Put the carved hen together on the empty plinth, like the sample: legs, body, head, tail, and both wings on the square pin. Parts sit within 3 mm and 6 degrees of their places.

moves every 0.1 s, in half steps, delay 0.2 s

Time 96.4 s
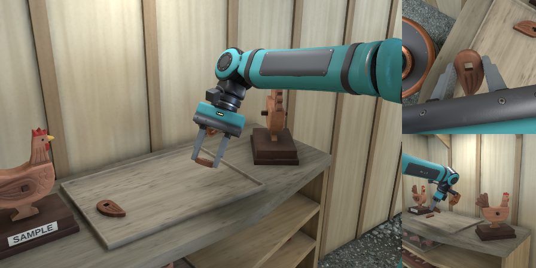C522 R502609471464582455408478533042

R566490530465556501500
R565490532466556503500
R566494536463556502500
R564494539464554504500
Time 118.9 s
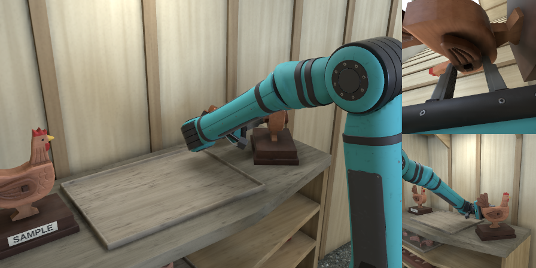C522 R547609555585492553500599515042

hold
R504498499500500500517
hold
hold
hold
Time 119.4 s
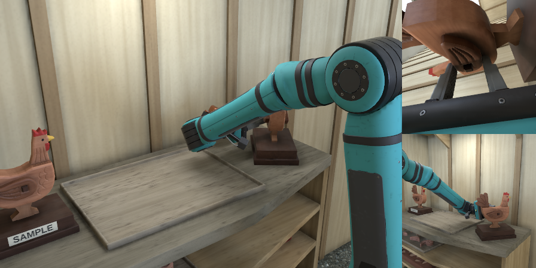C522 R547609555585492553501599515052

R499498496
R494498493
R482500488
R468500480
R451502472
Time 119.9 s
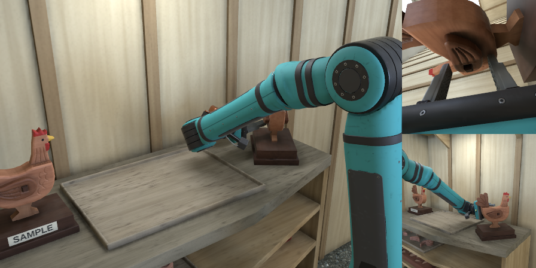C522 R547609555585492553501599515059

R436502461
R441502464
R463500477
R487498491
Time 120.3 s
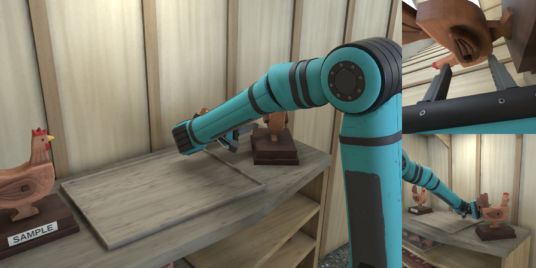C522 R539610551585492553501599515059

hold
hold
R497488495497502511536
R491478490493502520500
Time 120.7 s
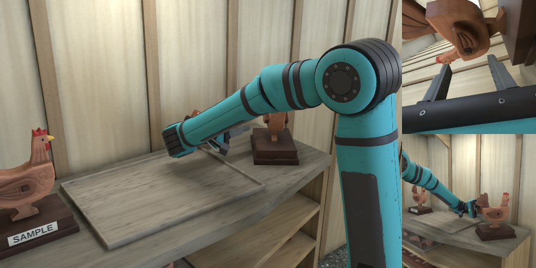C522 R534610548585492552501599515059

R494466491488506534500
R505462495485508543500
R516462504481510551500
R524464506480512555500
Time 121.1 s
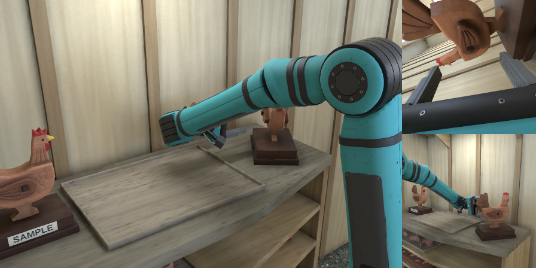C522 R533606547586505551488599511095

R527464507480512557500
R529466509480512557500
R531466508482512557500
R533468508482512557500
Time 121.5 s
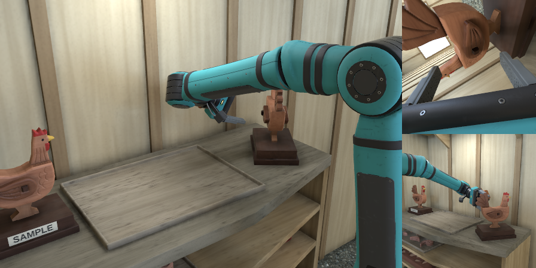C522 R536601548582538542457590502095

R533468508484512556500
R535468507484512556500
R535466507486512556500
R535466505486512556500
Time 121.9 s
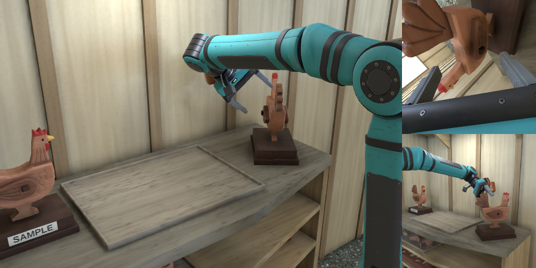C522 R542595550567568531430571497095

R534464503488512555500
R534462503488512555500
R532464502488512555500
R530466502489510553500
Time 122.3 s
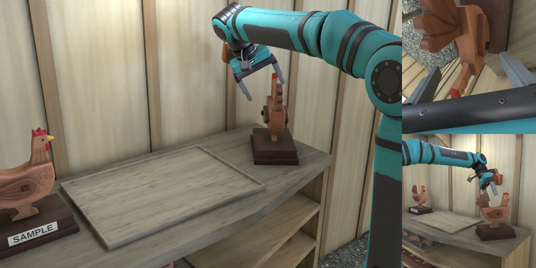C522 R547590551543588521410544499095

R525470501490508548500
R521476501492508541500
R514488498492506533500
R510498497492504525500
